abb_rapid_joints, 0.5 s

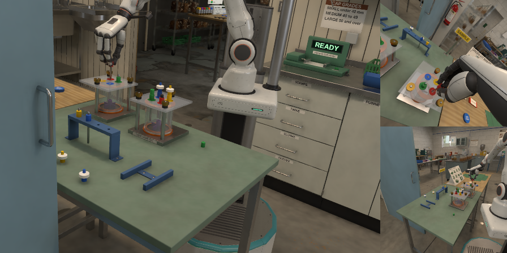R joints 87 15 106 30 57 -106, 216 -545 225, 1 -1 -100, 91 -42 2, 8, tips 21 50 177, 34 80 179, 9 78 178, -14 61 80, -31 60 72. Torso joints 540. Base. Camera 1745 91 611, -92 -16 -37, -21 97 11
MoveAbsJ [87.3,15.2,105.5,30.4,57.5,-105.6], vmax, fine, tool0;
g_MoveTo 8.2;
Set_thumb [21.3,49.8,177.0];
Set_index [34.4,80.3,178.7];
Set_middle [8.9,78.3,178.1];
Set_ring [-14.2,61.1,79.6];
Set_little [-31.3,59.6,72.2];
Set_torso [539.6];
Set_base [0.0,0.0,0.0];

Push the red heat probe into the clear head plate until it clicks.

MoveAbsJ [87.4,19.3,108.2,36.8,52.0,-111.0], vmax, fine, tool0;
g_MoveTo 0.0;
Set_thumb [25.5,81.4,165.1];
Set_index [30.2,61.9,171.3];
Set_middle [7.8,65.1,171.4];
Set_ring [-15.1,60.9,79.4];
Set_little [-30.3,58.6,73.2];
Set_base [-0.2,0.0,0.0];
